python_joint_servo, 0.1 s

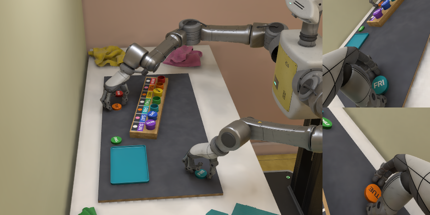R joints 81 38 -73 80 66 -57 40, 806 -61 27, 0 0 -100, 91 42 0, 49, tips 13 18 134, 26 83 135, 6 83 135, -11 43 71. L joints 35 103 -42 131 88 -38 12, 517 390 28, 0 0 -100, -82 57 0, 49, tips 13 -18 134, 25 -83 136, 7 -83 135, -11 -44 71. Torso joints 553. Base. Camera 748 1506 1015, -7 -84 -54, -100 8 0
right.servo_j([1.414, 0.666, -1.276, 1.399, 1.144, -0.997, 0.702])
right.gripper.move(0.049)
right.move_thumb(0.013, 0.018, 0.134)
right.move_index(0.026, 0.083, 0.135)
right.move_middle(0.006, 0.083, 0.135)
right.move_ring(-0.011, 0.043, 0.071)
left.servo_j([0.605, 1.789, -0.740, 2.289, 1.529, -0.668, 0.203])
left.gripper.move(0.049)
left.move_thumb(0.013, -0.018, 0.134)
left.move_index(0.025, -0.083, 0.136)
left.move_middle(0.007, -0.083, 0.135)
left.move_ring(-0.011, -0.044, 0.071)
torso.move(0.553)
base.move(0.000, 0.000, 0.000)

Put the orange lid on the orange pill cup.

right.servo_j([1.413, 0.662, -1.278, 1.394, 1.145, -0.996, 0.700])
right.gripper.move(0.045)
right.move_thumb(0.014, 0.021, 0.134)
right.move_index(0.026, 0.079, 0.135)
right.move_middle(0.006, 0.080, 0.135)
left.servo_j([0.604, 1.786, -0.741, 2.287, 1.525, -0.668, 0.203])
left.gripper.move(0.044)
left.move_thumb(0.014, -0.022, 0.134)
left.move_index(0.026, -0.079, 0.136)
left.move_middle(0.007, -0.080, 0.135)
